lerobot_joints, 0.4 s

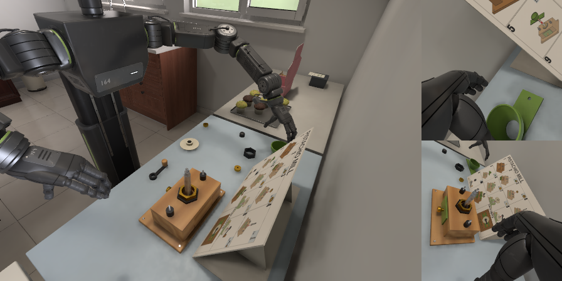R joints 115 89 -111 114 109 -60 -29, 437 -344 272, 0 0 -100, 66 75 0, 81, tips 13 -10 103, 18 89 104, 3 90 105, -11 90 102, -24 88 86. L joints 88 48 -112 72 89 -31 11, 646 298 126, 0 -1 -100, -96 29 0, 81, tips 12 21 98, 18 -98 98, 4 -100 100, -10 -100 96, -23 -97 79. Torso joints 769. Base. Camera 771 -409 591, -42 67 -62, 83 56 4
{"right_j1.pos": 114.9, "right_j2.pos": 89.5, "right_j3.pos": -111.3, "right_j4.pos": 113.5, "right_j5.pos": 108.5, "right_j6.pos": -59.7, "right_j7.pos": -28.5, "right_grip.pos": 100, "right_thumb_x.pos": 12.5, "right_thumb_y.pos": -10.4, "right_thumb_z.pos": 103.3, "right_index_x.pos": 17.7, "right_index_y.pos": 89.0, "right_index_z.pos": 104.3, "right_middle_x.pos": 3.3, "right_middle_y.pos": 89.6, "right_middle_z.pos": 105.3, "right_ring_x.pos": -10.5, "right_ring_y.pos": 89.9, "right_ring_z.pos": 102.2, "right_little_x.pos": -23.7, "right_little_y.pos": 87.8, "right_little_z.pos": 85.8, "left_j1.pos": 88.3, "left_j2.pos": 48.0, "left_j3.pos": -111.9, "left_j4.pos": 72.3, "left_j5.pos": 89.1, "left_j6.pos": -30.9, "left_j7.pos": 11.4, "left_grip.pos": 100, "left_thumb_x.pos": 12.4, "left_thumb_y.pos": 20.6, "left_thumb_z.pos": 98.2, "left_index_x.pos": 17.9, "left_index_y.pos": -98.3, "left_index_z.pos": 98.4, "left_middle_x.pos": 3.6, "left_middle_y.pos": -99.7, "left_middle_z.pos": 99.9, "left_ring_x.pos": -10.4, "left_ring_y.pos": -100.1, "left_ring_z.pos": 96.1, "left_little_x.pos": -23.4, "left_little_y.pos": -96.9, "left_little_z.pos": 78.9, "t1.pos": 769.4, "forward.pos": 0.0, "left.pos": 0.0, "turn_left.pos": 0.0}

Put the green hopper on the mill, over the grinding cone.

{"right_j1.pos": 115.0, "right_j2.pos": 89.6, "right_j3.pos": -111.3, "right_j4.pos": 113.6, "right_j5.pos": 108.5, "right_j6.pos": -59.7, "right_j7.pos": -28.5, "right_grip.pos": 100, "right_thumb_x.pos": 12.5, "right_thumb_y.pos": -10.3, "right_thumb_z.pos": 103.3, "right_index_x.pos": 17.8, "right_index_y.pos": 89.0, "right_index_z.pos": 104.3, "right_middle_x.pos": 3.3, "right_middle_y.pos": 89.6, "right_middle_z.pos": 105.3, "right_ring_x.pos": -10.6, "right_ring_y.pos": 89.9, "right_ring_z.pos": 102.2, "right_little_x.pos": -23.7, "right_little_y.pos": 87.8, "right_little_z.pos": 85.8, "left_j1.pos": 81.1, "left_j2.pos": 42.6, "left_j3.pos": -104.3, "left_j4.pos": 52.9, "left_j5.pos": 102.6, "left_j6.pos": -33.2, "left_j7.pos": -8.1, "left_grip.pos": 100, "left_thumb_x.pos": 13.1, "left_thumb_y.pos": 21.0, "left_thumb_z.pos": 97.5, "left_index_x.pos": 18.0, "left_index_y.pos": -97.5, "left_index_z.pos": 99.2, "left_middle_x.pos": 3.6, "left_middle_y.pos": -99.0, "left_middle_z.pos": 100.2, "left_ring_x.pos": -10.5, "left_ring_y.pos": -100.0, "left_ring_z.pos": 96.1, "left_little_x.pos": -23.9, "left_little_y.pos": -97.8, "left_little_z.pos": 78.2, "t1.pos": 769.4, "forward.pos": -0.1, "left.pos": -0.1, "turn_left.pos": 0.0}
